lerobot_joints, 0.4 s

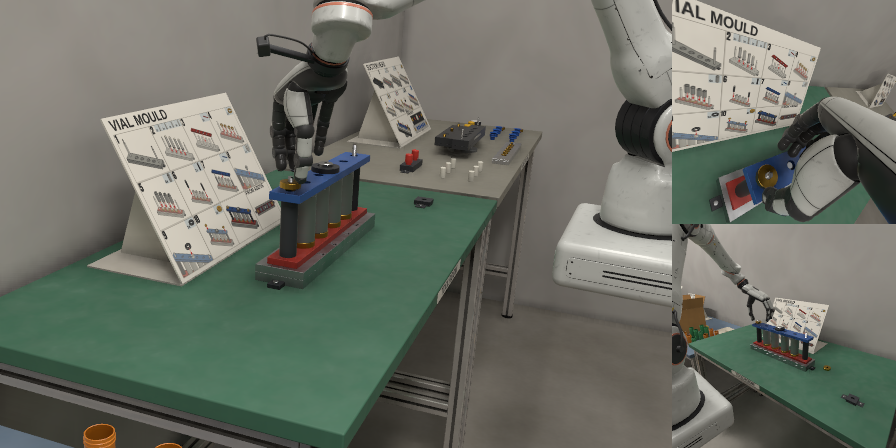R joints -39 25 90 -63 79 80, 618 288 199, 1 1 -100, 70 -71 0, 62, tips 21 25 177, 29 108 178, 6 108 178, -18 109 172, -39 112 155. Torso joints 507. Base. Camera 63 1378 480, 38 -88 -30, -91 -41 5
{"j1.pos": -39.2, "j2.pos": 25.5, "j3.pos": 89.7, "j4.pos": -63.0, "j5.pos": 78.6, "j6.pos": 80.1, "grip.pos": 46, "thumb_x.pos": 21.4, "thumb_y.pos": 24.5, "thumb_z.pos": 176.6, "index_x.pos": 29.4, "index_y.pos": 108.4, "index_z.pos": 178.2, "middle_x.pos": 5.5, "middle_y.pos": 108.1, "middle_z.pos": 178.3, "ring_x.pos": -17.7, "ring_y.pos": 109.1, "ring_z.pos": 172.4, "little_x.pos": -39.0, "little_y.pos": 111.8, "little_z.pos": 154.6, "t1.pos": 507.1, "forward.pos": 0.0, "left.pos": 0.0, "turn_left.pos": 0.0}

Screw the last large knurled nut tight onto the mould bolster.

{"j1.pos": -28.8, "j2.pos": 14.6, "j3.pos": 103.2, "j4.pos": -58.4, "j5.pos": 59.2, "j6.pos": 69.7, "grip.pos": 46, "thumb_x.pos": 21.3, "thumb_y.pos": 24.9, "thumb_z.pos": 176.5, "index_x.pos": 29.4, "index_y.pos": 108.4, "index_z.pos": 178.2, "middle_x.pos": 5.5, "middle_y.pos": 108.2, "middle_z.pos": 178.3, "ring_x.pos": -17.3, "ring_y.pos": 109.1, "ring_z.pos": 172.8, "little_x.pos": -39.0, "little_y.pos": 111.9, "little_z.pos": 154.6, "t1.pos": 507.1, "forward.pos": 0.0, "left.pos": 0.1, "turn_left.pos": 0.0}
